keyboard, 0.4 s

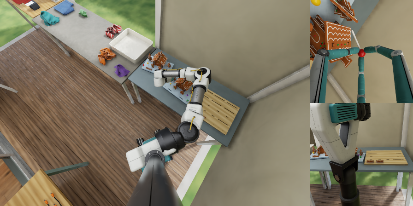R 217 981 687, 64 48 60, 22 -86 46, 15, tips 0 -12 198, 11 7 199, -14 8 199. Base. Camera 1186, 0 93 36, 100 0 0

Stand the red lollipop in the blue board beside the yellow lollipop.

> a62 f61 s18 k8 q1 l15 x14 middle 1 2 0
